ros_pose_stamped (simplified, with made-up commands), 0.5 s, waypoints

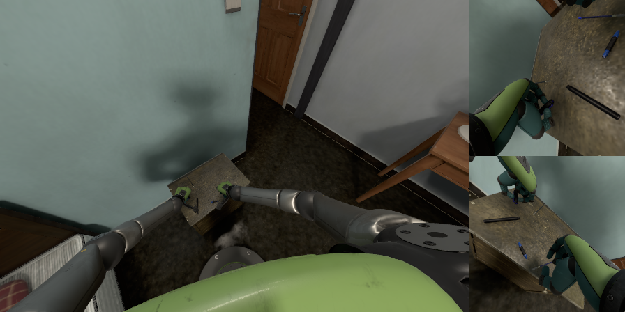R 485 -47 54, 1 0 -100, 89 46 1, 7, tips 17 31 106, 18 63 107, 6 43 75, -10 40 66, -22 39 60. L 539 175 25, 13 23 -97, -88 47 0, 2, tips 18 -34 106, 18 -59 108, 7 -44 64, -9 -41 57, -21 -41 52. Camera 121 -19 949, 57 -15 -81, -25 -97 0
right_pose: {position: {x: 0.4845, y: -0.0474, z: 0.0543}, orientation: {x: 0.517, y: 0.856, z: 0.001, w: 0.003}}
right_gripper: {position: 0.0075}
right_thumb: {thumb_x: 0.0173, thumb_y: 0.0309, thumb_z: 0.1065}
right_index: {index_x: 0.0179, index_y: 0.0635, index_z: 0.1074}
right_middle: {middle_x: 0.0062, middle_y: 0.0434, middle_z: 0.0746}
right_ring: {ring_x: -0.0097, ring_y: 0.0404, ring_z: 0.0660}
right_little: {little_x: -0.0215, little_y: 0.0394, little_z: 0.0597}
left_pose: {position: {x: 0.5386, y: 0.1755, z: 0.0246}, orientation: {x: -0.508, y: 0.851, z: 0.067, w: 0.114}}
left_gripper: {position: 0.0021}
left_thumb: {thumb_x: 0.0176, thumb_y: -0.0344, thumb_z: 0.1058}
left_index: {index_x: 0.0182, index_y: -0.0590, index_z: 0.1078}
left_middle: {middle_x: 0.0067, middle_y: -0.0441, middle_z: 0.0640}
left_ring: {ring_x: -0.0095, ring_y: -0.0411, ring_z: 0.0569}
left_little: {little_x: -0.0215, little_y: -0.0411, little_z: 0.0515}

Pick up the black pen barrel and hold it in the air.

right_pose: {position: {x: 0.4883, y: -0.0487, z: 0.0469}, orientation: {x: 0.469, y: 0.883, z: -0.008, w: 0.028}}
right_thumb: {thumb_x: 0.0174, thumb_y: 0.0311, thumb_z: 0.1064}
right_index: {index_x: 0.0177, index_y: 0.0638, index_z: 0.1079}
right_middle: {middle_x: 0.0053, middle_y: 0.0435, middle_z: 0.0744}
right_ring: {ring_x: -0.0106, ring_y: 0.0404, ring_z: 0.0661}
right_little: {little_x: -0.0211, little_y: 0.0396, little_z: 0.0599}
left_pose: {position: {x: 0.5393, y: 0.1753, z: 0.0248}, orientation: {x: -0.508, y: 0.851, z: 0.067, w: 0.113}}
left_gripper: {position: 0.0000}
left_thumb: {thumb_x: 0.0180, thumb_y: -0.0384, thumb_z: 0.1041}
left_index: {index_x: 0.0191, index_y: -0.0532, index_z: 0.1047}
left_middle: {middle_x: 0.0067, middle_y: -0.0451, middle_z: 0.0630}
left_ring: {ring_x: -0.0101, ring_y: -0.0437, ring_z: 0.0554}
left_little: {little_x: -0.0214, little_y: -0.0419, little_z: 0.0510}
